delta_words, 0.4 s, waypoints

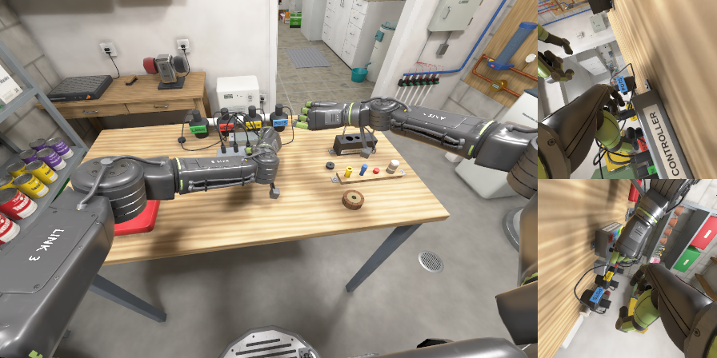R 114 368 586, -34 41 85, -93 -4 -35, 28, tips 16 17 107, 16 77 108, 6 44 74, -10 40 66, -22 40 59. L -39 447 565, -57 39 72, -77 3 -63, 28, tips 16 -17 107, 16 -77 107, 6 -43 73, -10 -41 62, -22 -39 56. Base. Camera 503, 0 74 67, 100 0 0

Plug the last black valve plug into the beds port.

R up 1 near 4 close 1t499500500i500501500m500500500r500500500l500500500 L right 14 up 5 near 18 tipnear 2 tipright 1 open 1t501500500i500500500m500500502r500500503l501500502 B500500500
